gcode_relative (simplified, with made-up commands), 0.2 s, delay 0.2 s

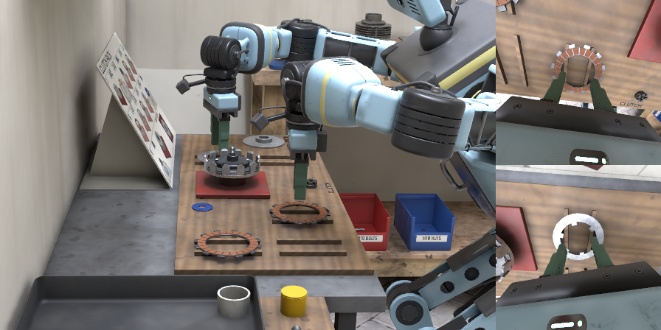R 602 -119 837, 0 -1 -100, 28 -96 1, 45. L 462 228 852, 0 0 -100, -8 -100 0, 46. Base. Camera 666 1685 1374, -7 -95 -31, -100 6 3

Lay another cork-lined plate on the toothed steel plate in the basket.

T2 G91 G1 X-0.5 Y0.3 Z-0.6
